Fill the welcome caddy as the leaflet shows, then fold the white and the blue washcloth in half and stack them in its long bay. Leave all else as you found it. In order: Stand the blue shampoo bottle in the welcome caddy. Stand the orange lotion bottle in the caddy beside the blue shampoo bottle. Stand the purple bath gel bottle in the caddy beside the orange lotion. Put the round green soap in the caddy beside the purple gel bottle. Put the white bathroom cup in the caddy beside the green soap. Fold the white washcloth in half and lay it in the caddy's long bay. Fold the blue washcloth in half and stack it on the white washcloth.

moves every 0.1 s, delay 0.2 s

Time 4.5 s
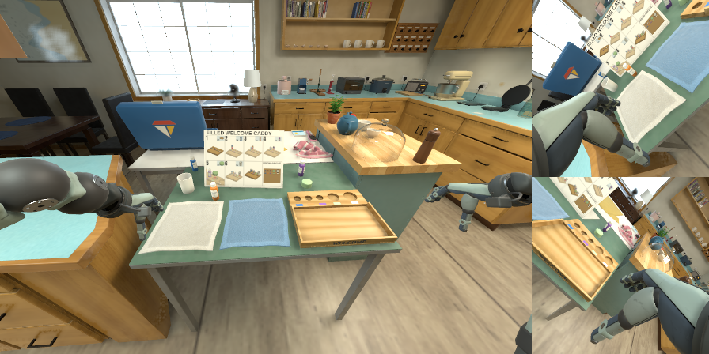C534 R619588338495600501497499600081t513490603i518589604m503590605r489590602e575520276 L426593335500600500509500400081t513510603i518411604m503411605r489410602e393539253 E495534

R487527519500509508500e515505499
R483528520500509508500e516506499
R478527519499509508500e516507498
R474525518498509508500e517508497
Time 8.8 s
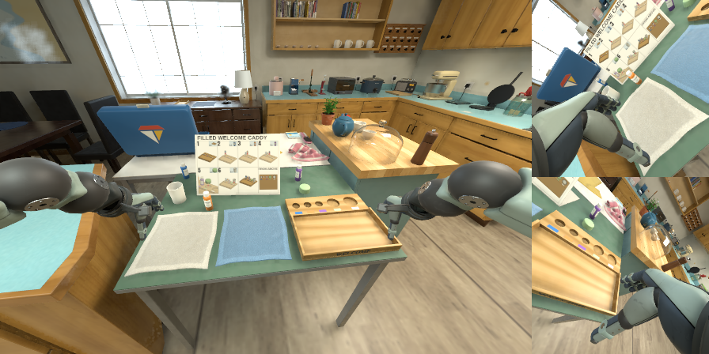C534 R588601340500600500532500595081t513490603i518589604m503590605r489590602e617548262 L426593335500600500509500400081t513510603i518411604m503411605r489410602e394539251 E495534

B560517472
B562518471
B562518471
B560518472
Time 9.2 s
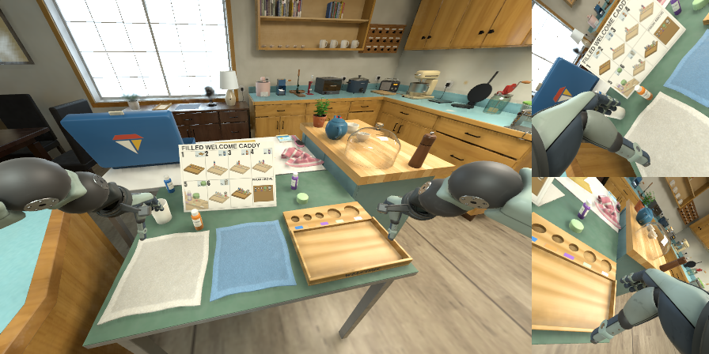C534 R588601340500600500532500595081t513490603i518589604m503590605r489590602e618548261 L426593335500600500509500400081t513510603i518411604m503411605r489410602e394539249 E495534

B558517473
B555516474
B550515476
B544514479
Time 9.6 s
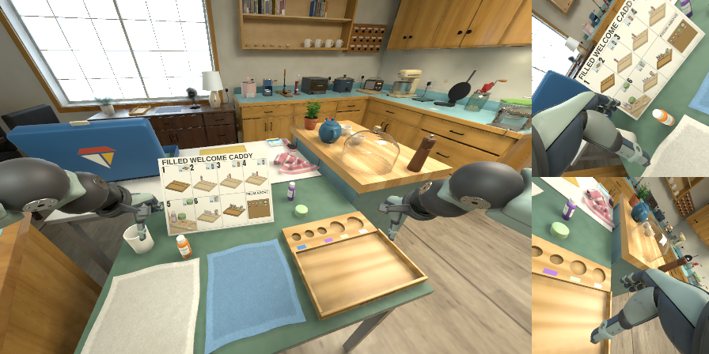C534 R588601340500600500532500595081t513490603i518589604m503590605r489590602e618548261 L426593335500600500509500400081t513510603i518411604m503411605r489410602e394539249 E495534

B536511483
B528509487
B520506491
B511504495
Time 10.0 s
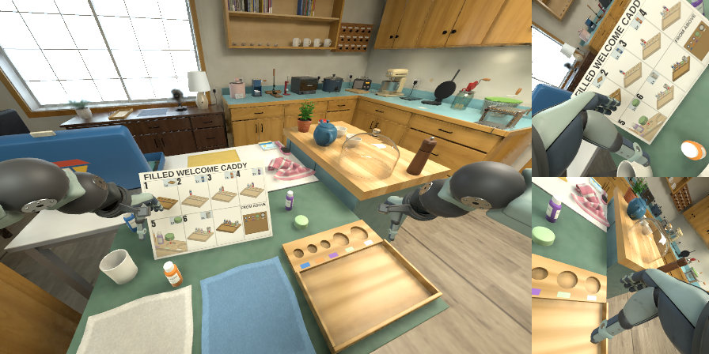C534 R588601339500600500532500595081t513490603i518589604m503590605r489590602e618548261 L426593334500600499509499400081t513510603i518411604m503411605r489410602e394539250 E495534

hold
hold
hold
hold
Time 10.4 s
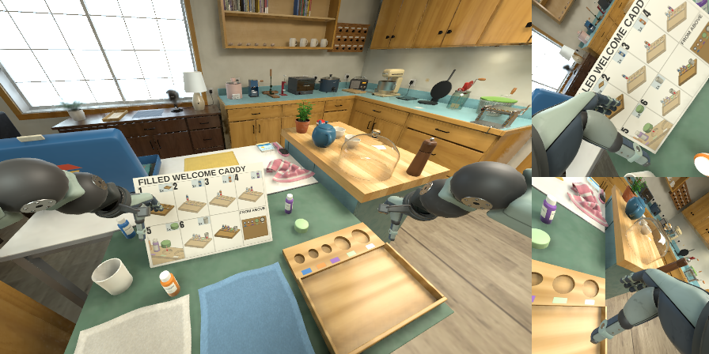C534 R588601339500600500532500595081t513490603i518589604m503590605r489590602e617548262 L426593334500600500509500400081t513510603i518411604m503411605r489410602e393539252 E495534

hold
hold
hold
hold
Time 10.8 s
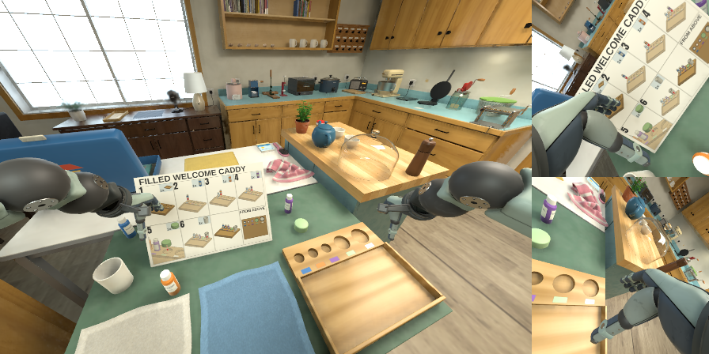C534 R588601340500600500532500595081t513490603i518589604m503590605r489590602e617548263 L426593335500600500509500400081t513510603i518411604m503411605r489410602e393539253 E495534

L487497501500498500500t500499500i500501500m500501500r500502500
L473494504500497500500t500496501i500504501m500505500r500505500
L460493508500495500500t500492501i500508501m500508500r500508500
L454494510500495500500t500490501i500510501m500510500r500510500
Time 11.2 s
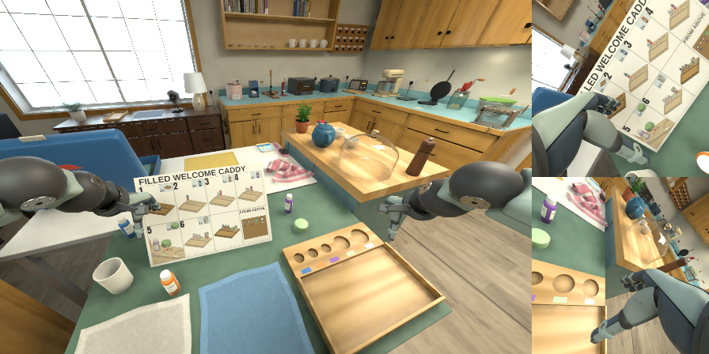C534 R588601340500600500532500595081t513490603i518589604m503590605r489590602e617548263 L422592335500600500511500401081t513510603i518412605m503411605r489411602e393539253 E495534

L451496512500495500500t500489500i500511500m500511500r500511500
L450499514500496500500t500489500i500510500m500511500r500511500
L452506517500497500500t500489500i500505500m500503500r500505500
L455512520t500499500i500500499m500501500r500501500
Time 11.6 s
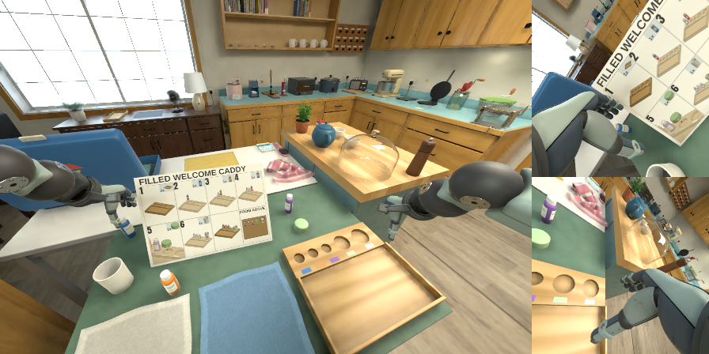C534 R588601340500600500532500595081t513490603i518589604m503590605r489590602e617548263 L404590340500600500517499402062t513498605i518424605m503423605r490423602e391541251 E495534

L460521522501501501500t500499500i500502500m500502500r500502500
L465527524501503501500t500487499i500507500m500505500r500502500
L469532526501504500500t502470494i500516499m500509499
L472533526501504500500t500502500i500499500m500501500
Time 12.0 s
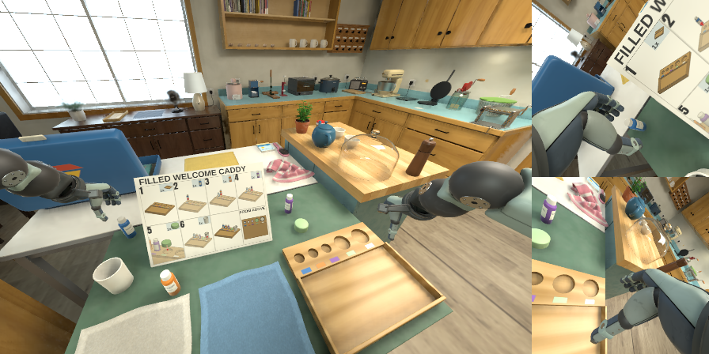C534 R588601340500600500532500595081t513490603i518589604m503590605r489590602e617548263 L385596349500600500518500402052t513492605i518428605m503427605r490428602e390545256 E495534

L475531525500504500500i500495500
L478528522500504500500
L483520517501503500500
L488513511
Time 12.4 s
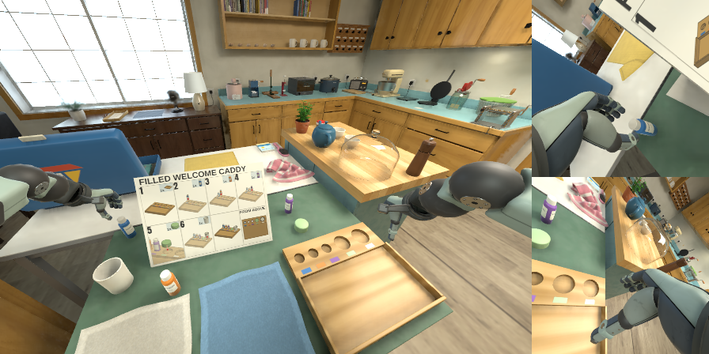C534 R588601340500600500532500595081t513490603i518589604m503590605r489590602e617548263 L374610360500600499512499401045t513487605i518431605m503430605r490429602e393552268 E495534

L495505505
hold
L500499499
hold
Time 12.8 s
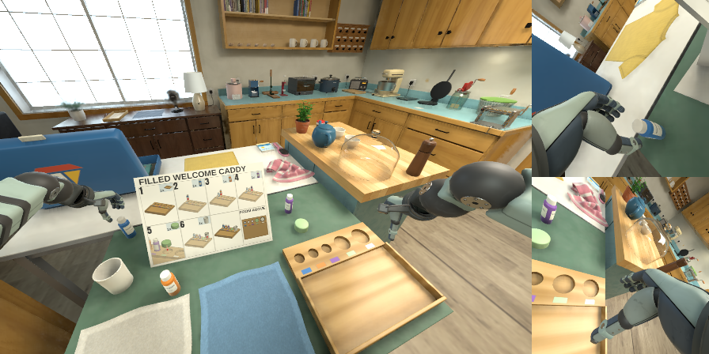C534 R588601340500600500532500595081t513490603i518589604m503590605r489590602e617548262 L370615365501600500510500400050t513492605i518430605m503429605r490429602e395558275 E495534

hold
L504509500500500501500
L506520501
L505529501
